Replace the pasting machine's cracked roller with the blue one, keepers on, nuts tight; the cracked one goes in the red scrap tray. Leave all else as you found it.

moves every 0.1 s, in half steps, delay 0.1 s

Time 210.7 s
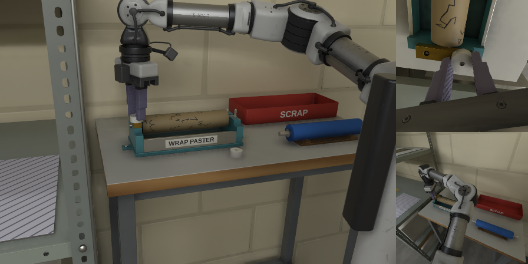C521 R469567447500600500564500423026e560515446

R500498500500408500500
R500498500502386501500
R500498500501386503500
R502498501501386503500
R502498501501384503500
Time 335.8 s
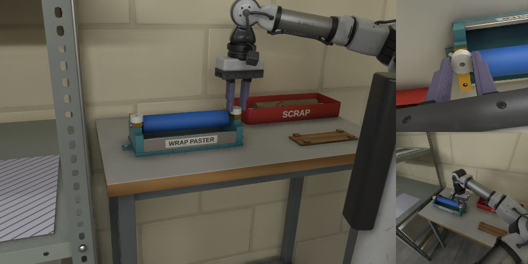C521 R529567466499600500408499460026e618524453

R502500501499544497500
R502500501498584499500
R502500501498606499500
R502500501496610498500
R502500501496610498500
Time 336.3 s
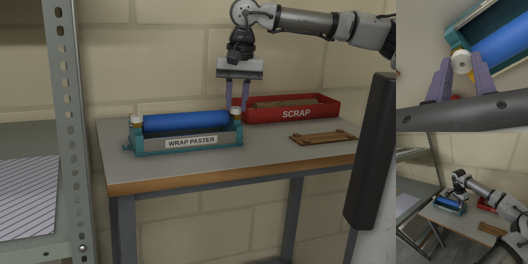C521 R529567466500600500404500527026e618519452

R503500499496612498500
R504500500498612499500
R504500500498612499500e502492496
R504500500496610498500
R504500500496610498500e500512504
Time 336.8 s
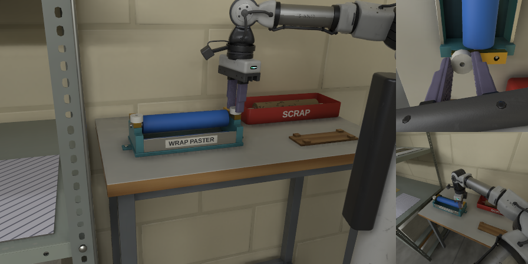C521 R528567467499600501469499595026e619514450

R505500498496612498500
R505500498496612498500e500498500
R505500498494612498500e499506502
R506500496494610498500
R504500495494610500500e500502500
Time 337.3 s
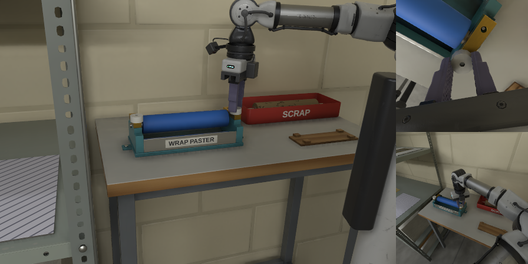C521 R528567467500600501554499584026e619514450

R504500495496610500500e501506503
R504500495496612500500
R504500495496612500500e502504501
R504500495496610500500e501508503
R502500494496610500500e500510504
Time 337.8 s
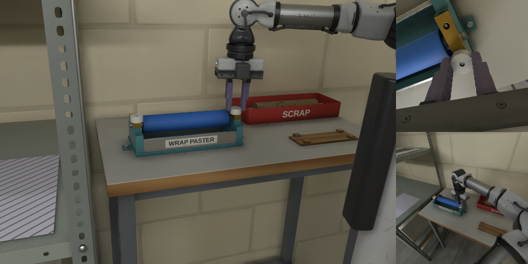C521 R529567467500600501600500492026e619514450

R502500494496610500500e499504502
R502500494496610500500
R502500494496610500500e501496498
R502500496496604500500e501506503
R500500496496568500500
